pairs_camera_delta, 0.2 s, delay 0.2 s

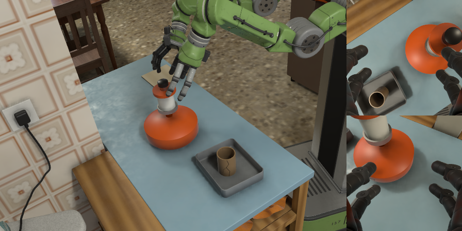R -20 -172 1375, -25 96 -10, -88 -18 43, 75, tips 19 -45 146, 18 45 147, -18 45 147, -18 -45 147. L 9 -97 1100, -37 72 59, 7 -61 79, 100, tips 19 58 147, 18 -58 147, -18 -58 147, -18 57 147. Base. Camera 900, -14 -77 -62

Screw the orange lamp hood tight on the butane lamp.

done
